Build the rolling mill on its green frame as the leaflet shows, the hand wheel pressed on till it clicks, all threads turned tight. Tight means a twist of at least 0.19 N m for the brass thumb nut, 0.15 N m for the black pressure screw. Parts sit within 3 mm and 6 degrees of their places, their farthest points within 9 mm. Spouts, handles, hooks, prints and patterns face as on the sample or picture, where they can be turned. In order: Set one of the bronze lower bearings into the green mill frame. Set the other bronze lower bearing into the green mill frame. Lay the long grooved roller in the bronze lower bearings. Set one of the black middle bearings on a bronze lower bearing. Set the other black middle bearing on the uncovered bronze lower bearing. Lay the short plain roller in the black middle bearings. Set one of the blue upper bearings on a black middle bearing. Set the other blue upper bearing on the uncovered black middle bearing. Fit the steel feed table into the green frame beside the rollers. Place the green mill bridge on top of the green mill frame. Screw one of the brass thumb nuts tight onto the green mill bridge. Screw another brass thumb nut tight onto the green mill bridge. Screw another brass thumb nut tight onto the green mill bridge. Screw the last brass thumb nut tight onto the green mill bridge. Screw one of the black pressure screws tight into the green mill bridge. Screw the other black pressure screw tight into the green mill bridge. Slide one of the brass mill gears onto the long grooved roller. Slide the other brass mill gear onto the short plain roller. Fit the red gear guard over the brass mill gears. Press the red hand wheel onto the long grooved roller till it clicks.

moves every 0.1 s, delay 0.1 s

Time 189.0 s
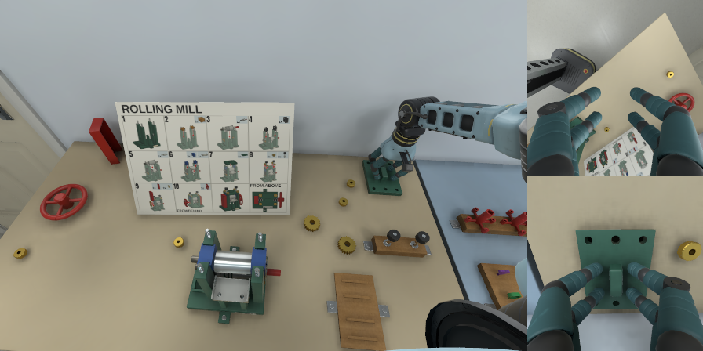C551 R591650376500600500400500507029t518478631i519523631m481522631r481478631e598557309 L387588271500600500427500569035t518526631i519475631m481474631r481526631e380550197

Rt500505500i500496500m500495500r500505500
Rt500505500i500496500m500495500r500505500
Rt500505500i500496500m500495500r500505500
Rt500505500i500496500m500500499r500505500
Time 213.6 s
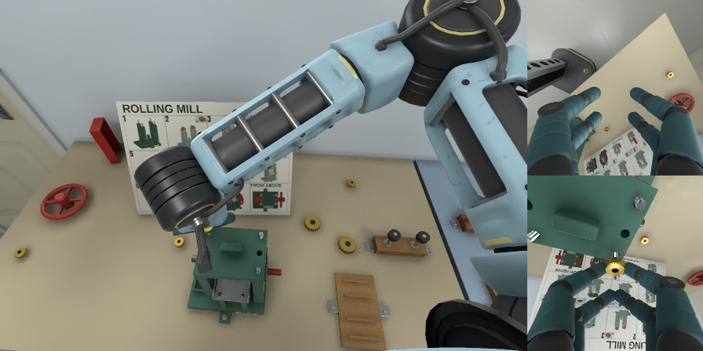C551 R475605311490592538403500475017t519484631i519517630m481506626r481494626e547531319 L387588271500600500427500569035t518526631i519475631m481474631r481526631e380550197

R502506499
hold
hold
hold
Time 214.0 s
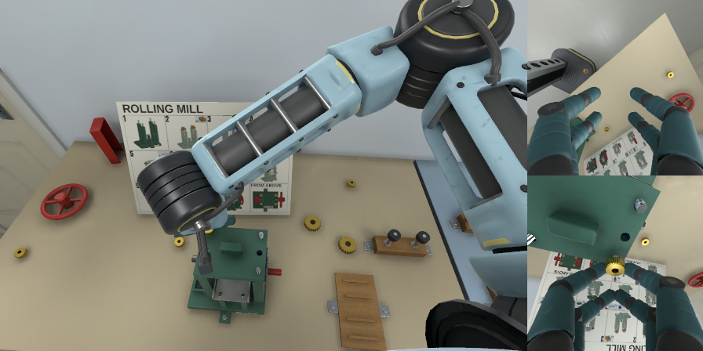C551 R475606311490592538403500475017t519484631i519517630m481506626r481494626e547532319 L387588271500600500427500569035t518526631i519475631m481474631r481526631e380550197

hold
R504500500500524500500t499516494i501474487m500487494r500512494
R506500499500548500500t499526487i501460473m500474482r500526482
R508500498500567500500t500533480i500453461m500466471r500534471
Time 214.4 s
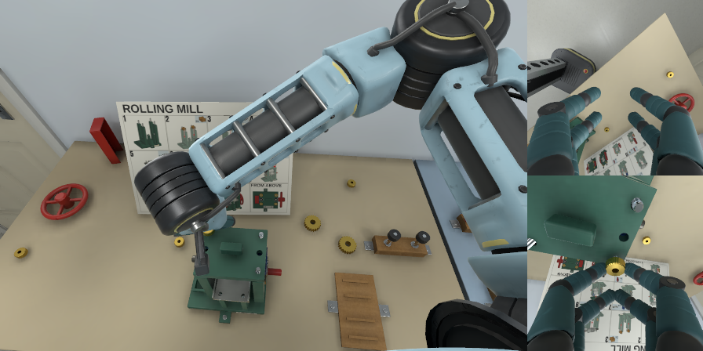C551 R475607311495592539401500486017t519484630i519517630m481505626r481494626e546532319 L387588271500600500427500569035t518526631i519475631m481474631r481526631e380550197

R508499497500575500500i500453460m500467470
R508499496501577500500t500534479i500452459m500466469r500534470
R507499494501578500500m500466470
R505499493501578500500i500453460
